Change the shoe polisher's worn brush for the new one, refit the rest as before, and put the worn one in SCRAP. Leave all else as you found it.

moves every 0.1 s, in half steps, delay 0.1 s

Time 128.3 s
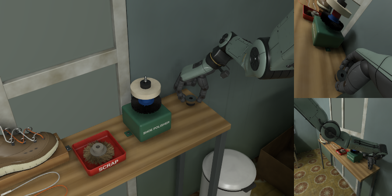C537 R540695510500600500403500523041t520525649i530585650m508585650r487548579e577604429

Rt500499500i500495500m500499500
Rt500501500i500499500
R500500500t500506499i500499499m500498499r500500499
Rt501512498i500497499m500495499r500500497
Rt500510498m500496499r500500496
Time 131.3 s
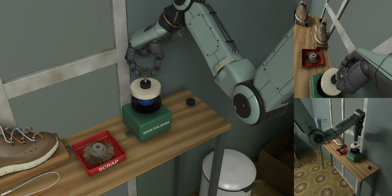C537 R498644479500600501403500524036t520527649i531581650m508583650r487552568e564616405

R500528497
R500530500
R500528500
R500522500
R500512500
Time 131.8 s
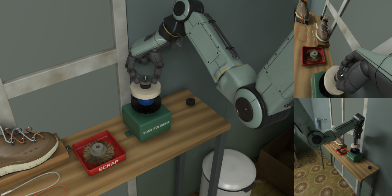C537 R498651479500600500403500524036t520527649i531581650m508583650r487552568e565617402

R500504500
Ri498494498
hold
Rt501509498i499495499m500495499
Rt500503500i500498500m500498500
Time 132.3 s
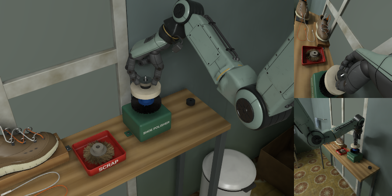C537 R498652479500600500403500524036t520527649i530581650m508582650r487552568e565618402

Rt500499500i501500500m500501500
Ri501501500
Ri500501500m500501500
Rt500499500i500501500m500501500
Rt500497500i500503500m500503500
Rt500493500i500508500m500508500r500499503
Rt500492500i500510500m500509500r500499506
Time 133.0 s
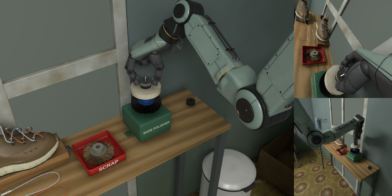C537 R498652479500600500403500524040t520525649i531583650m508584650r487552568e565618402

Rt500495500r500499506
Rt500499500r500499506
Rr500498505
R500496500r500498505
R500480500
